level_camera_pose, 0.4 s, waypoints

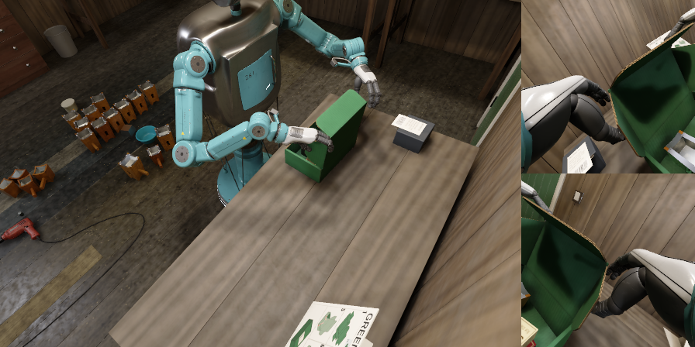R 129 790 715, 53 84 9, 81 -47 -35, 64, tips 16 7 124, 21 86 125, 4 86 125. L 320 790 925, -3 85 -53, -42 47 77, 65, tips 16 -6 124, 21 -86 126, 4 -87 126. Base. Camera 1804, -7 79 61, 100 9 0
R532698429553584509581453465064t500500500i500500500m500500500 L580697481497585447458547577065t500500500i500500500m500500500 B500500500

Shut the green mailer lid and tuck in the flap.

R536699434547580538588464468063t504503501 L575699477467580450460535584061t503496500m500499500
